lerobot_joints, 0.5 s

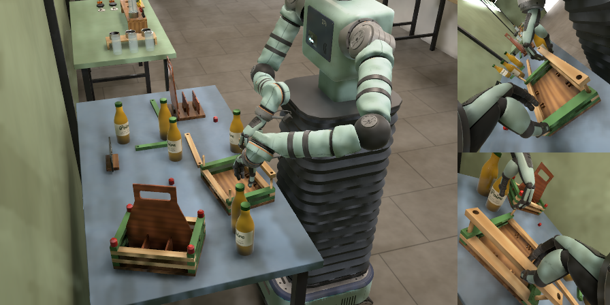R joints 30 4 -66 102 31 -111 103, 327 91 118, -1 3 -100, 99 17 0, 15, tips 14 24 104, 18 52 106, 3 52 104. L joints 31 64 -50 99 110 -56 -37, 402 249 123, 0 0 -100, -27 96 0, 34, tips 13 -16 105, 18 -62 106, 4 -63 106. Torso joints 377. Base. Camera 802 1418 1019, -24 -81 -54, -96 29 -1
{"right_j1.pos": 30.4, "right_j2.pos": 4.1, "right_j3.pos": -65.7, "right_j4.pos": 102.1, "right_j5.pos": 30.9, "right_j6.pos": -110.7, "right_j7.pos": 102.6, "right_grip.pos": 19, "right_thumb_x.pos": 13.6, "right_thumb_y.pos": 23.9, "right_thumb_z.pos": 104.5, "right_index_x.pos": 17.9, "right_index_y.pos": 51.6, "right_index_z.pos": 105.5, "right_middle_x.pos": 2.9, "right_middle_y.pos": 51.8, "right_middle_z.pos": 104.4, "left_j1.pos": 30.7, "left_j2.pos": 64.3, "left_j3.pos": -50.0, "left_j4.pos": 99.3, "left_j5.pos": 109.9, "left_j6.pos": -55.8, "left_j7.pos": -36.9, "left_grip.pos": 42, "left_thumb_x.pos": 12.5, "left_thumb_y.pos": -15.9, "left_thumb_z.pos": 104.6, "left_index_x.pos": 17.6, "left_index_y.pos": -62.2, "left_index_z.pos": 105.5, "left_middle_x.pos": 3.8, "left_middle_y.pos": -62.8, "left_middle_z.pos": 105.7, "t1.pos": 376.7, "forward.pos": 0.0, "left.pos": 0.0, "turn_left.pos": 0.0}

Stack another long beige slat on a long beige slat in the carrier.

{"right_j1.pos": 30.5, "right_j2.pos": 5.9, "right_j3.pos": -67.0, "right_j4.pos": 101.1, "right_j5.pos": 29.2, "right_j6.pos": -105.0, "right_j7.pos": 102.1, "right_grip.pos": 1, "right_thumb_x.pos": 15.2, "right_thumb_y.pos": 39.2, "right_thumb_z.pos": 100.0, "right_index_x.pos": 17.5, "right_index_y.pos": 42.0, "right_index_z.pos": 103.1, "right_middle_x.pos": 3.3, "right_middle_y.pos": 49.0, "right_middle_z.pos": 103.7, "left_j1.pos": 30.7, "left_j2.pos": 64.3, "left_j3.pos": -49.9, "left_j4.pos": 99.3, "left_j5.pos": 109.9, "left_j6.pos": -55.8, "left_j7.pos": -36.9, "left_grip.pos": 43, "left_thumb_x.pos": 12.4, "left_thumb_y.pos": -16.0, "left_thumb_z.pos": 104.6, "left_index_x.pos": 17.6, "left_index_y.pos": -62.1, "left_index_z.pos": 105.5, "left_middle_x.pos": 3.8, "left_middle_y.pos": -62.9, "left_middle_z.pos": 105.7, "t1.pos": 376.7, "forward.pos": 0.0, "left.pos": 0.0, "turn_left.pos": 0.0}
